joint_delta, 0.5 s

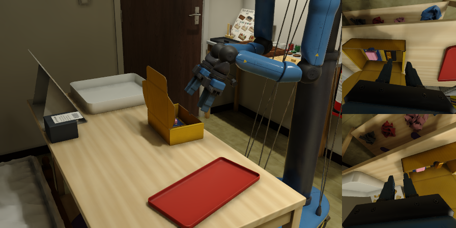R joints -25 -13 112 -16 -65 27, 468 -98 122, 62 1 -78, -1 100 0, 26. L joints -15 -5 112 -6 -84 15, 484 130 136, 42 0 -91, 0 100 0, 36. Torso joints 757. Base. Camera 941 1334 663, -24 -88 -40, -97 26 0

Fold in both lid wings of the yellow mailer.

R496500501497498504500 L503498502502501498500 B526450595
